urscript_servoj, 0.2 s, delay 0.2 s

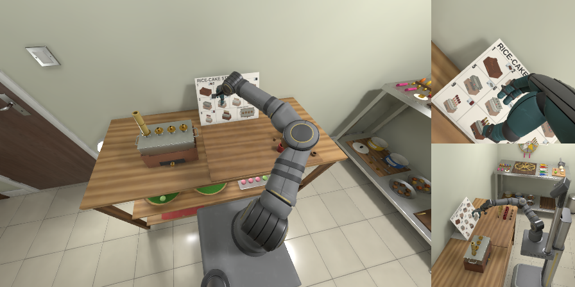R joints 50 63 87 78 -87 52 35, 658 -16 249, 17 1 -99, 99 3 17, 46, tips 13 10 105, 21 69 106, 5 68 105. Torso joints 565. Base. Camera 14 143 710, 61 -13 -79, -20 -98 0
servoj([0.8686, 1.0975, 1.5266, 1.3631, -1.5160, 0.9117, 0.6052])
rq_move(111)
set_thumb([0.013, 0.010, 0.105])
set_index([0.021, 0.069, 0.106])
set_middle([0.005, 0.068, 0.105])
set_torso([0.565])
set_base([0.000, 0.000, 0.0000])

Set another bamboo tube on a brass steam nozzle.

servoj([1.1194, 1.1075, 1.4994, 1.4665, -1.5639, 0.8569, 0.6622])
rq_move(110)
